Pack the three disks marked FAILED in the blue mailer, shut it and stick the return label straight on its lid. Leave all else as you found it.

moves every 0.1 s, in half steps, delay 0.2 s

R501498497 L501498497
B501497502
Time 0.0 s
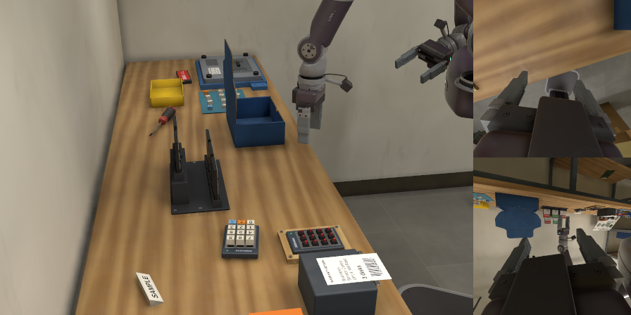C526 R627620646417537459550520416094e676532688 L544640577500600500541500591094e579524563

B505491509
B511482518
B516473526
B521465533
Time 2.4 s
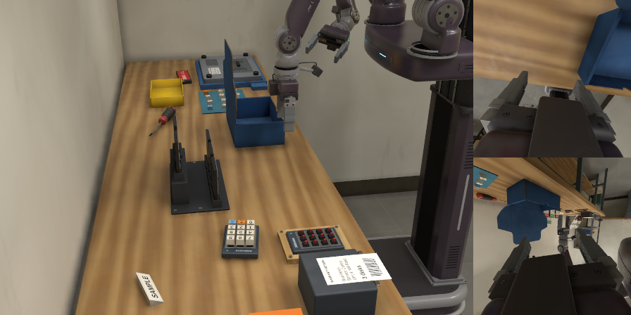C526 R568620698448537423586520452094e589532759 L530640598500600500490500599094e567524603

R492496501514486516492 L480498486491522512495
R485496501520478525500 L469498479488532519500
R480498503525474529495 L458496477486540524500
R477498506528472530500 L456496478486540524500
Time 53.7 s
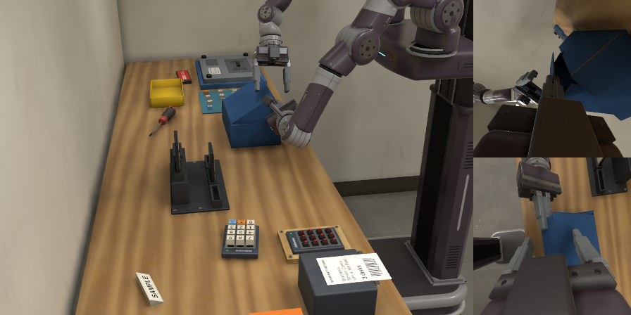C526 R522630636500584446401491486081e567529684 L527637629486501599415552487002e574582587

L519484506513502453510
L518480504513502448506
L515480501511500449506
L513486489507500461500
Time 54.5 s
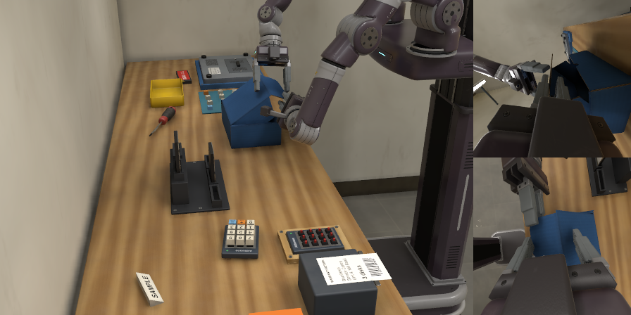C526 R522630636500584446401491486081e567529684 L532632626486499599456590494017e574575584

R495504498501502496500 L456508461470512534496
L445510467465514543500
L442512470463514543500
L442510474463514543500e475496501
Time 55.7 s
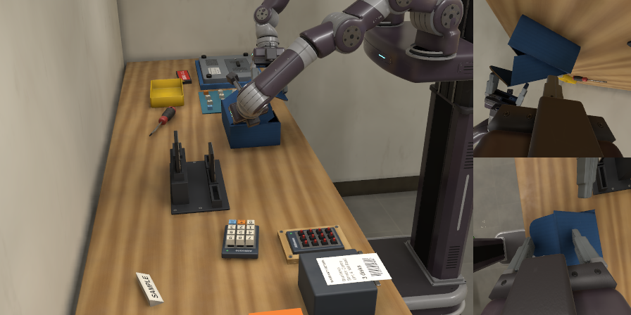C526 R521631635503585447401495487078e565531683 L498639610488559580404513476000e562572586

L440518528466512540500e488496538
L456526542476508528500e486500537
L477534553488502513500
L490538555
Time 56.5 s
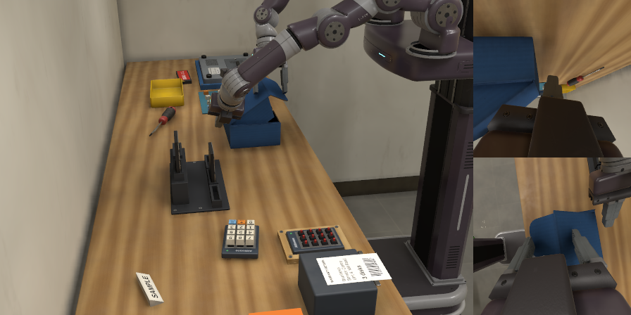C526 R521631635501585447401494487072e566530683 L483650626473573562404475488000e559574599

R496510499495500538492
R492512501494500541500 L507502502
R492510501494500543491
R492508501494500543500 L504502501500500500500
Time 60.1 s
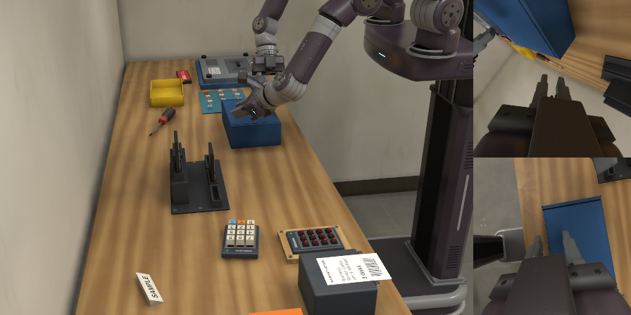C526 R520636645504584446401497487042e557529688 L497632606438551560461547420020e575550588

R472466591493498498491 L517486481520464484504
R472466591493500498500 L520484478522460484500
R472466591492500496490 L522484477524460483500
R472466591492500496500 L520486478520464486500
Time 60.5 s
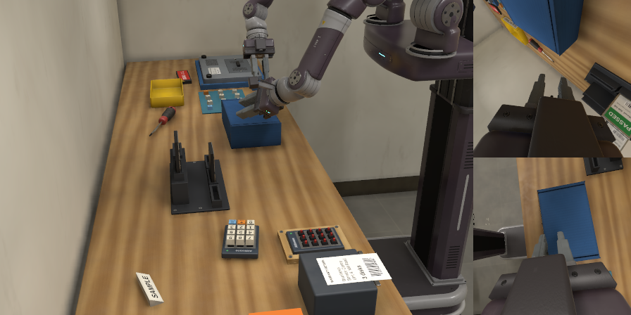C526 R515629662506581441401497487023e556527699 L500630602430550552485560422029e579546588

R470468592493500498494 L517490481517468488505
R472468587493498498500 L518488481519466487500e524482513
R476470579495498498495 L519486476521462488500
R482476562495500498500 L522484473521458488500
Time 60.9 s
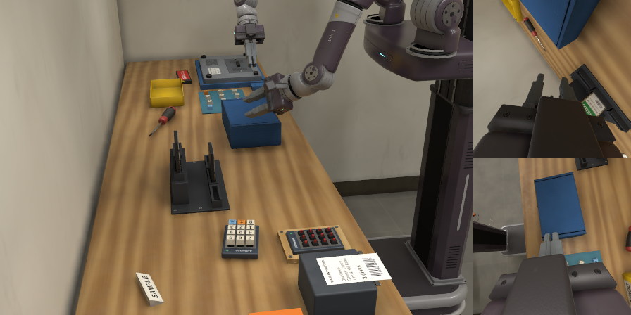C526 R509622683507577437401498487004e554528712 L504627597423551539514573433034e584541590

R487484541 L523484475519460489500
R493492522 L522486477517464489500
L521488475516466492500
Re497504499 L524486472519460493500e514474510
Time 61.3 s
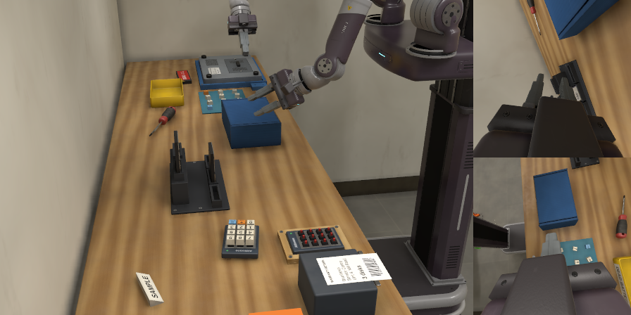C526 R504617697508574434401499487000e553532721 L509624591418553521541580456034e591534593

Re499504498 L527484469521454492500e515470512
Re500504500 L529482468521454492500e516470513
L528484471521456494500
L523486475518464496500
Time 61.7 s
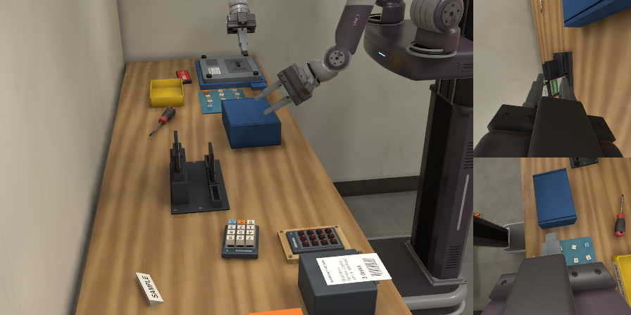C526 R504617698509574434401500487000e553532721 L514621584417556503555582484034e595528596

L517490483511474496500
L509494490
L503496497500496500500
hold
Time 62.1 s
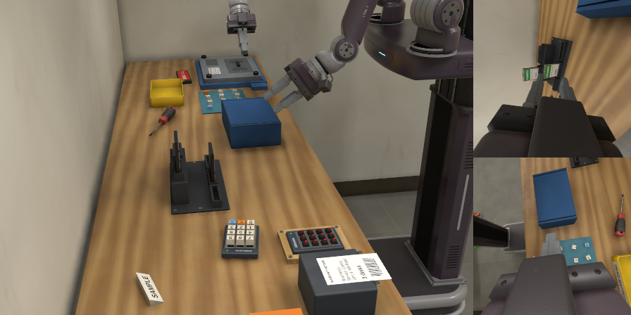C526 R504617698508574434401499487000e553532721 L519619580420559490559581507034e598525598

hold
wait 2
R504496499
R503496497 L503498497
hold
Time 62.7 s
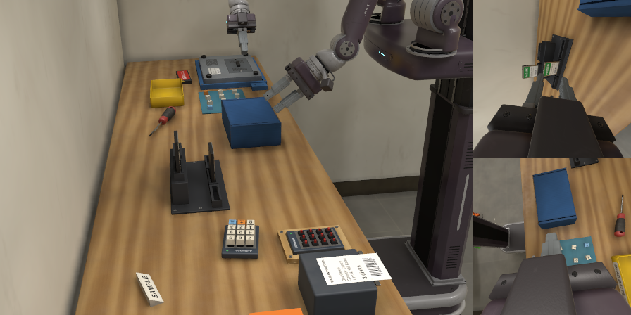C526 R504617698508574434401499487000e553532721 L519618580420559489559581507034e598525598

hold
hold
B500504500
B502516500
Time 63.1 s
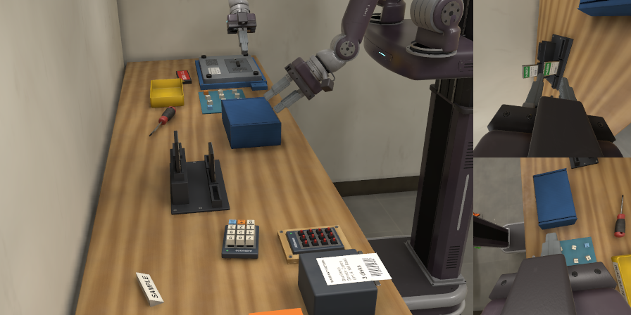C526 R504617697508574434401499487000e553532721 L519618579420559490559581507034e598525598

R503498497 B503531500
B505544500
L502504487 B505551500
B505550500
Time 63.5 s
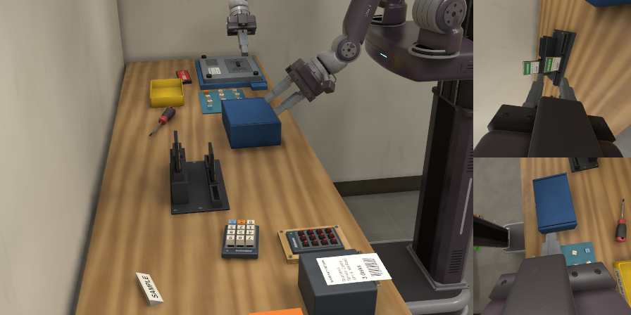C526 R504617689509574433401499487000e553532714 L519618571420559489559581507034e598525591

B505544500
B504531500
B502516500
hold
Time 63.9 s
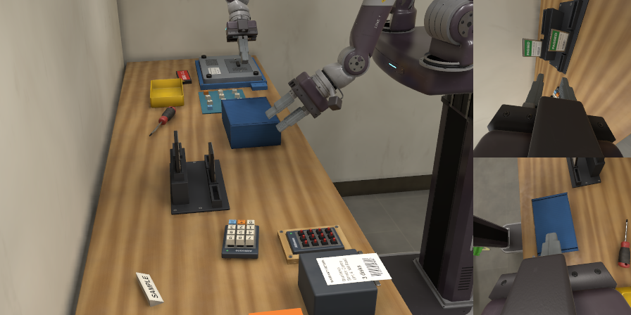C526 R504616666508575434401499487000e553532692 L518619548420559490559581508034e597525570

hold
hold
hold
hold
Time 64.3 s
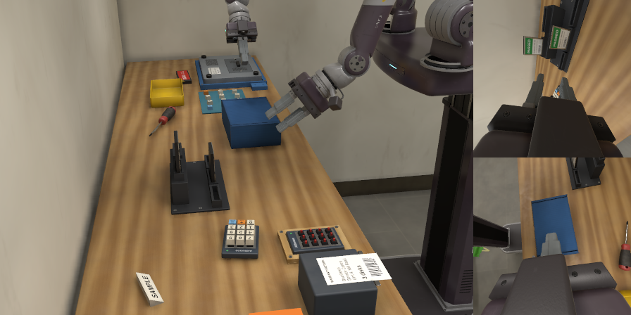C526 R504617666508574434401499487000e553532689 L518618548420559489559581507034e597525566

hold
hold
hold
L513500484500498500500
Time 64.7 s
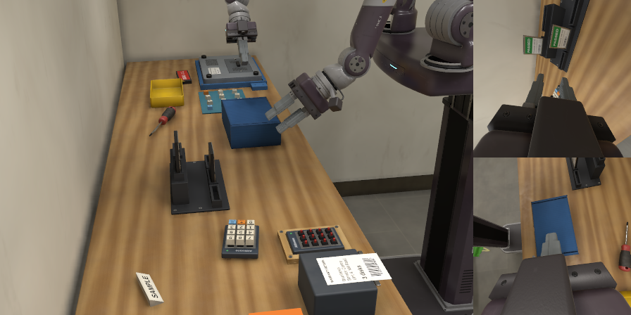C526 R504617665509574434401499487000e553532688 L518619547420559490559581507034e597525566

Re500504500 L524502461502494499503e493492475
L537504438504490501500
L548506421506488500500
L553506412506488500500
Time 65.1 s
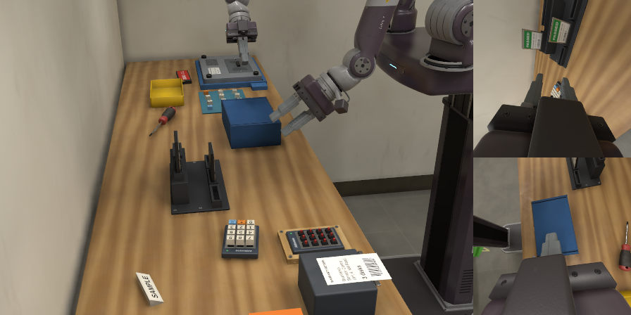C526 R504617665508574434401499487000e553532688 L522619541420559488559580510037e597524563

Re500504500 L554506410507488502503e508498442
L551506418505488502500
L545506424504488501500
L540504434503490501500
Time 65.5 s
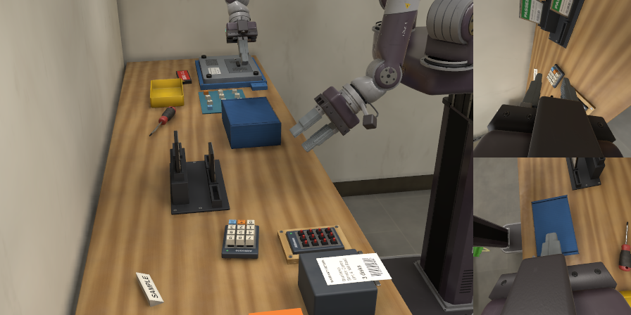C526 R504617665509574434401499487000e553532688 L534621520421560484556580520040e600523549

L539504437503492503503
L544504429503492503500
L550504420503492503500
L545504424501492504500
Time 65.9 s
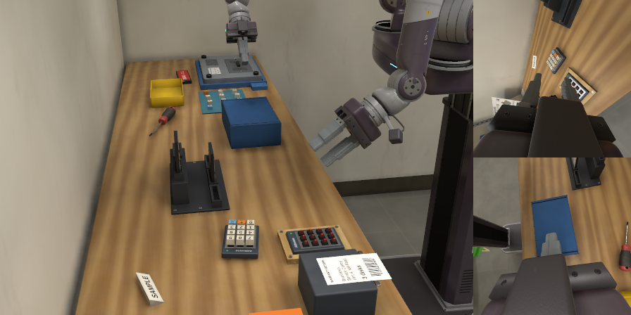C526 R504617665508574434401499487000e553532688 L543622505421559481554580526043e604525540

L539504432501494504500
L539504437501496504500
L541504436499498503503
L545504426
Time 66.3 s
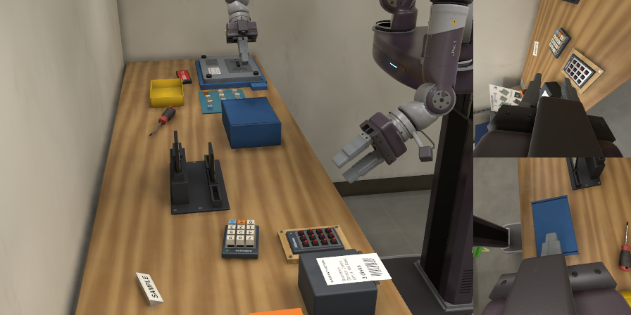C526 R504617665508574434401499487000e553532688 L551623491421557479551581529043e609528532

L550504420496500501500
L544504429
L536506440496502501500
L533512439494506500500
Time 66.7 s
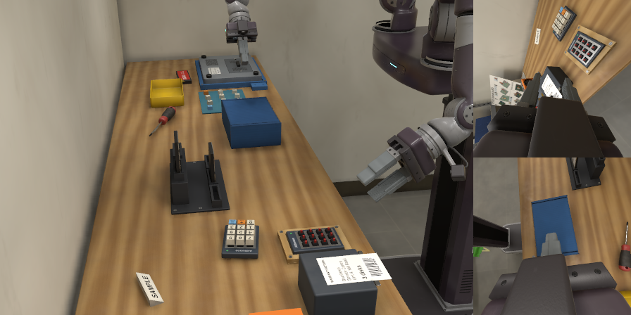C526 R504617665508574434401499487000e553532688 L562625473420555478549582528046e617534521

L530518430492512496500
L523530423490520495500
L516538426489524493500
L508536442491520493500
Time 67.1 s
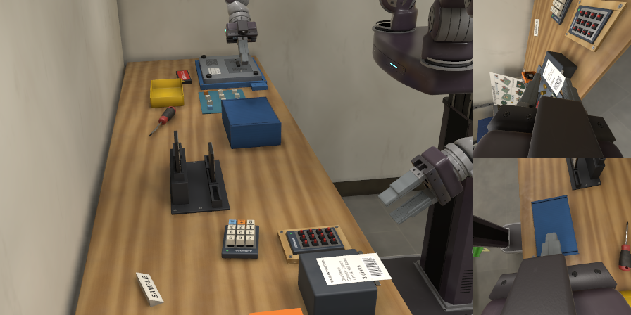C526 R504617665508574434401499487000e553532688 L568630457419556484553583518046e621545511

L501526463494516494500
L499512485495508498500
L499500498
hold
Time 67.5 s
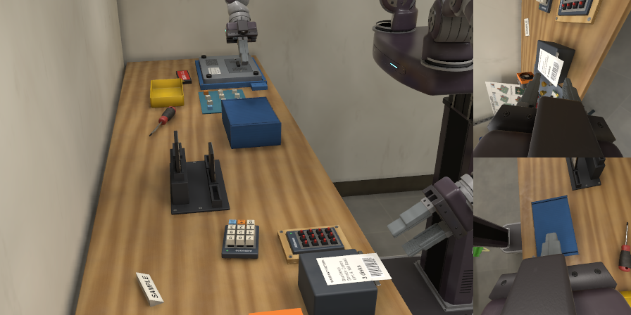C526 R504617664508575434401499487000e553532688 L569636448419559491558581507046e621556504

hold
hold
hold
hold
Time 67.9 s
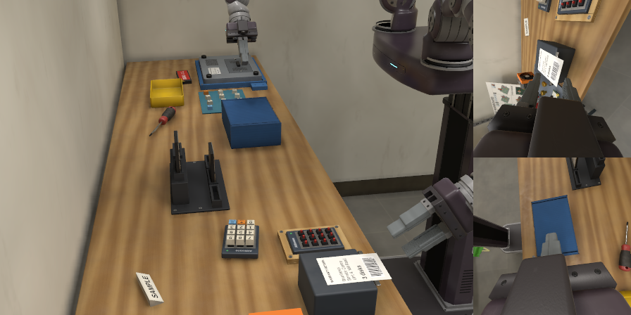C526 R504617665508574434401499487000e553532688 L569636448419558490558581507046e621556504

L501496504
hold
hold
hold
L492514501499500498500
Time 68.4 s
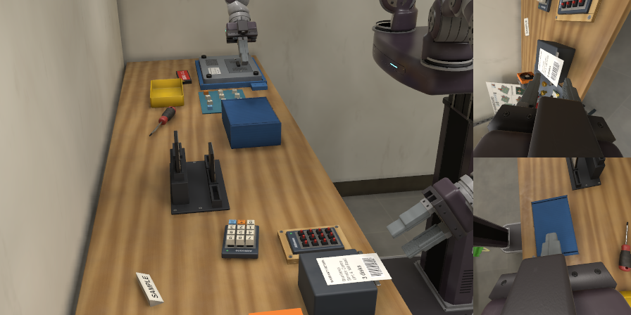C526 R504617665508574434401499487000e553532688 L569636448419558490558581507046e621556505

L482530498
L475532496
L471526498
L472518500
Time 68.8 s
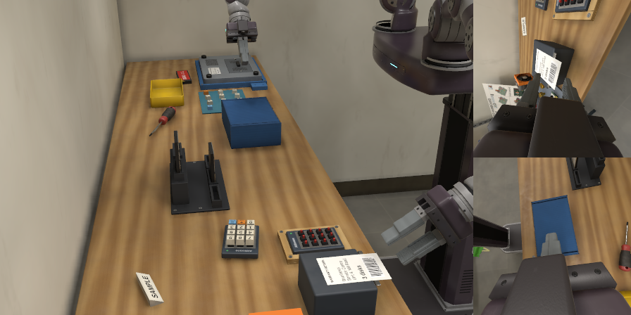C526 R504617665508574434401499487000e553532688 L566641448420559491559581507046e620559504

L476512498
L487506498
L496500501498498501460
L501496502500498500460
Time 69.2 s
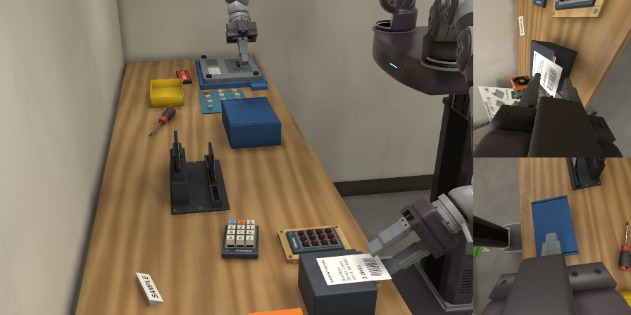C526 R504617665508574434401499487000e553532688 L560645447420559490559581507046e616566504

L503496503500500500462
L498496501
L501504502
L503496501
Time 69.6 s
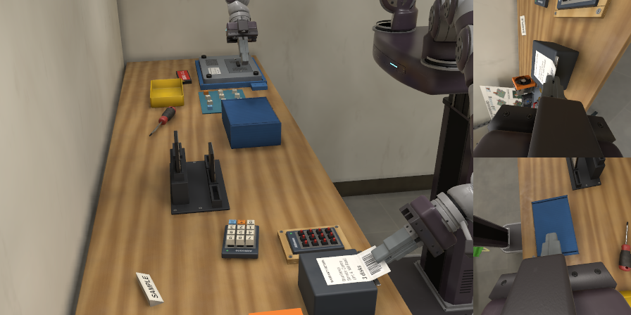C526 R504617665508574434401499487000e553532688 L559643447419558490558581507002e616565504

L503484503
L501470502
L498456501
L496452501
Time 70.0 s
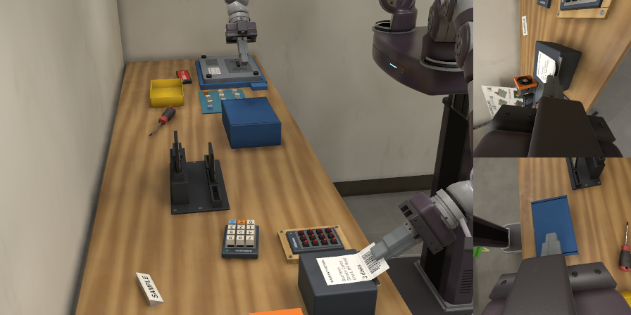C526 R503617664509575434401500487000e553532688 L559640447420559490558581507000e615561504

L492450503
L494444500
L503440501
L524442506
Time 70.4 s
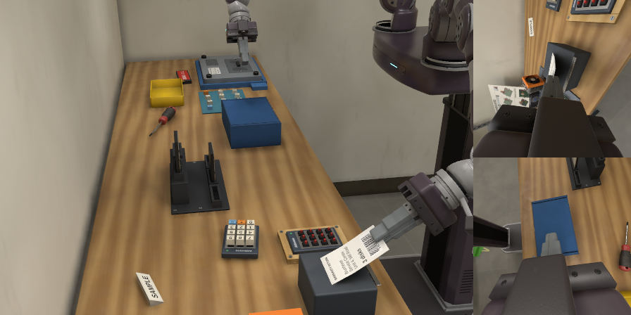C526 R504617665508574434401499487000e553532688 L558631446420559490559581507000e615555505

L546448509
L557462511
L563474520
L561480544501500502500
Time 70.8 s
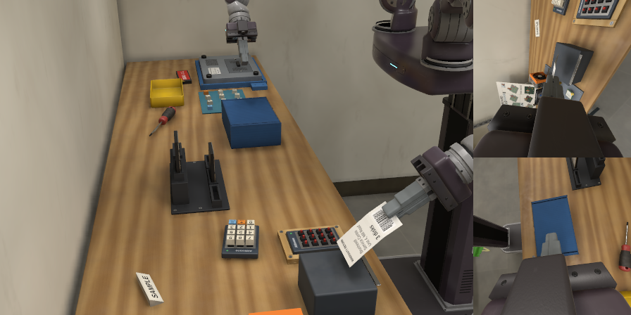C526 R504617665508574434401499487000e553532688 L566619448420559489559581507000e620543508

L554480572
L524484595501502502500
L490490608499502504500
L468496612
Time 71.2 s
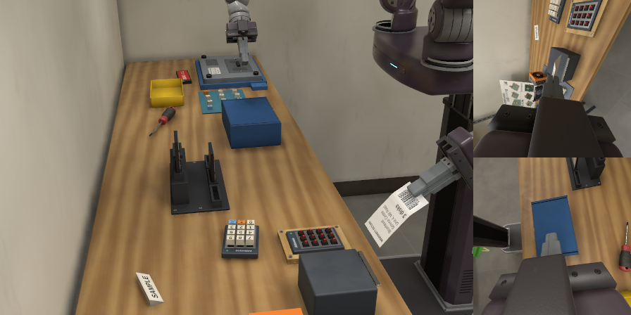C526 R504617664508575434401499487000e553532688 L576615458420558489558581507000e625535512

L461500608501502502500
L459502609501502504500
L459502609
L459500611501502504500
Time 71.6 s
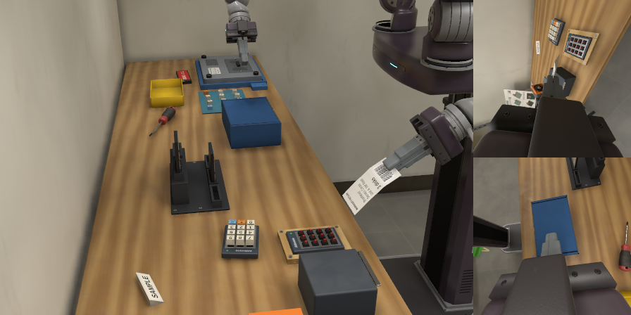C526 R503617665508574434401499487000e553533688 L567615485418556489556583507000e621524526

L459500609499502504500e474486556
Re498498501 L459500609e474494563
L459500609501500504500e474496563
Re498502501 L458500607499500504500e465490545
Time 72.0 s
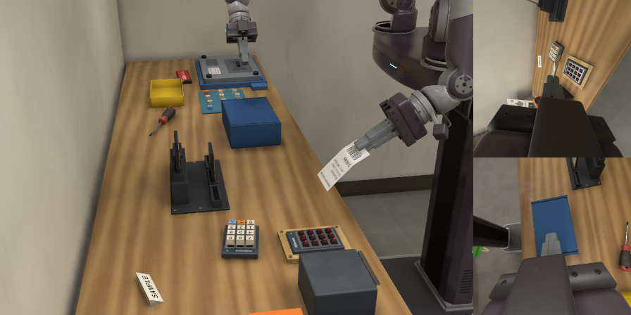C526 R504617665508575434401499487000e553532688 L558616509417554489554584507000e615521540

Re500506500 L459502609499502504500e452490532
L459502609
L460502606
L461500608499500504500
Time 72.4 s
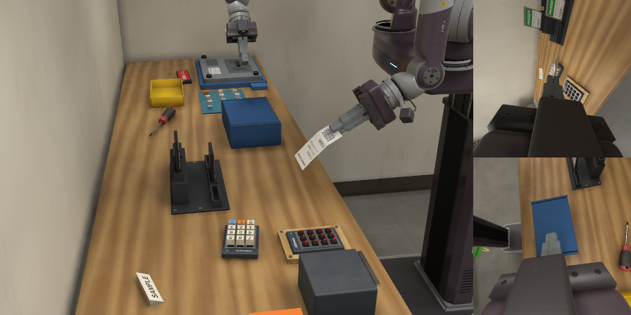C526 R504617665509574434401499487000e553533688 L549616529416552488552585507000e609519547

L461500608
L460502606499502504500
L460502606
L459500604499502504500
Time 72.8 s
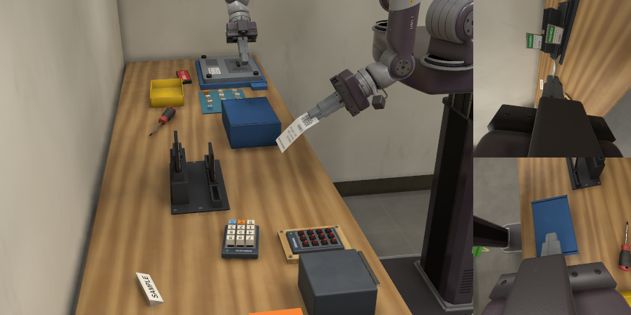C526 R504617665508574434401499487000e554533688 L540616553414550488550586506000e601519562

L460500606
L460500606499500504500
L460500606
L460500606501502502500
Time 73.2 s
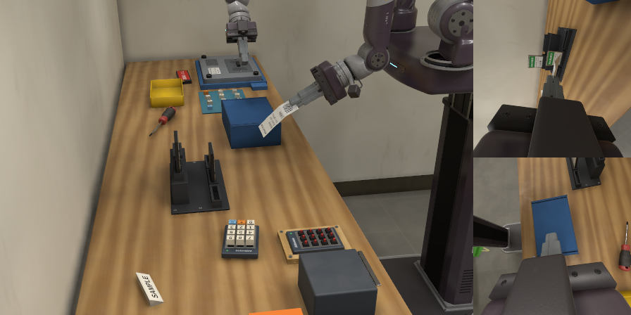C526 R504617665508574434401499487000e554532688 L529617579413547488547588506000e594522584

L457500605499502504500
L459500604
L459500604501502502500
L459500604501502504500
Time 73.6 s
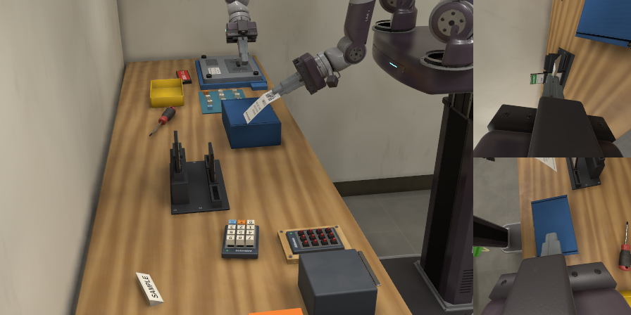C526 R504617665508574434401499487000e554532688 L520617602412546487545589506000e590526599

L460500600
L464500588499502503500
L470500575499502503500
L475500565
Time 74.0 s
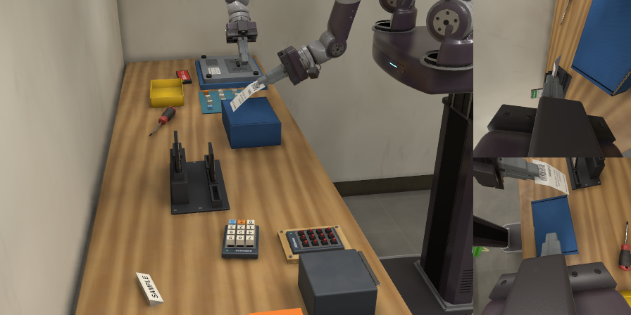C526 R504617665508574434401499487000e554532688 L511617625411544488543590505000e587531612

L478498555501500502500
L488498530
L496496508501502502500
hold
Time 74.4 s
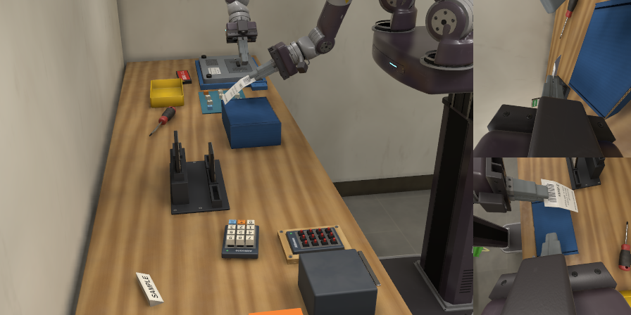C526 R504617665508574434401499487000e554532688 L506618636411543487543590505000e586534618

hold
hold
hold
L502500495
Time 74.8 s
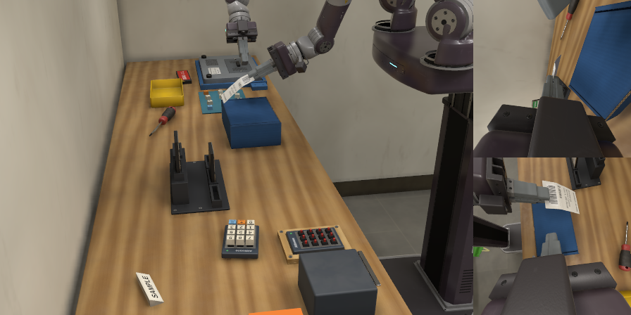C526 R504617665508574434401499487000e554532688 L506618636410543488542591505000e586535619

hold
L502498495
hold
hold
hold
